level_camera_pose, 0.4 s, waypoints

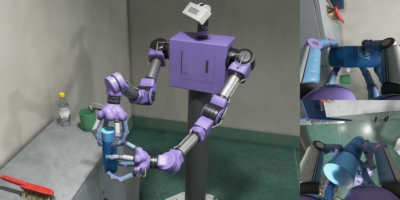R -196 869 1343, -12 93 -34, 88 26 40, 62, tips 0 -42 178, 41 0 178, 0 39 177, -41 0 177. L -192 962 1339, -99 -1 11, -7 -73 -68, 99, tips 0 60 179, 59 0 179, 0 -59 179, -59 0 179. Camera 1089, -1 44 90, 100 2 0
R451717586488593466588526540062t500500500i500500500m500500500r500500500 L452740585401499511493427432099t500500500i500500500m500500500r500500500

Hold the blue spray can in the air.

R451717586488593466588526540047t500513495i479500491m500481492r519497493 L452741585401500510493427432059t500479494i472499492m501529492r528501492
